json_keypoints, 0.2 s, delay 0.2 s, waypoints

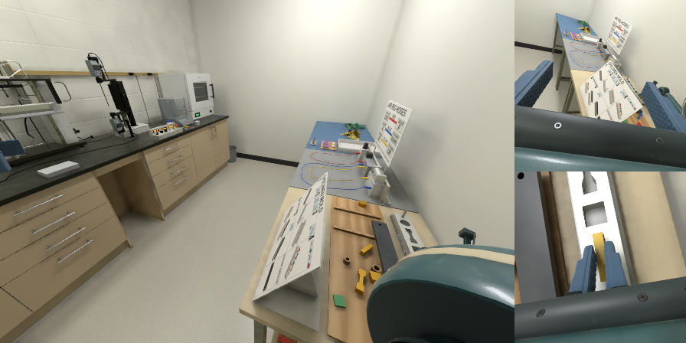R 162 -715 59, 41 -47 -78, -76 -64 -1, 12. L 412 139 518, 34 -94 -7, -93 -35 13, 110. Base. Camera 110 -42 597, 78 -40 -49, -46 -89 0
{"right": {"points": [113.0, -658.7, 153.2, 174.1, -704.9, 59.5, 149.6, -725.6, 59.2]}, "left": {"points": [371.1, 251.8, 526.0, 351.5, 116.7, 525.9, 472.3, 161.8, 509.4]}, "base": [0.0, 0.0, 0.000]}

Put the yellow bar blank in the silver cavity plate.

{"right": {"points": [112.2, -657.9, 143.9, 173.0, -706.0, 51.0, 150.1, -725.2, 50.9]}, "left": {"points": [371.2, 251.8, 526.4, 351.6, 116.7, 526.3, 472.4, 161.8, 509.7]}, "base": [0.3, 0.5, 0.000]}
